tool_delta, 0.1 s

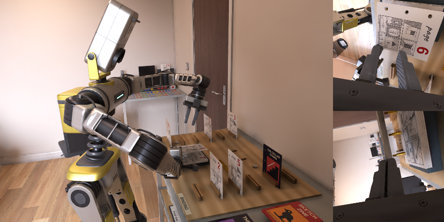R 34 503 1031, 19 14 97, 3 99 -15, 1. L 94 385 1135, -34 90 -27, 94 35 -2, 26. Base. Camera 604, -1 27 96, 100 5 0

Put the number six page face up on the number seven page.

R501506498499498500499 L457532508489495498500 B500500500
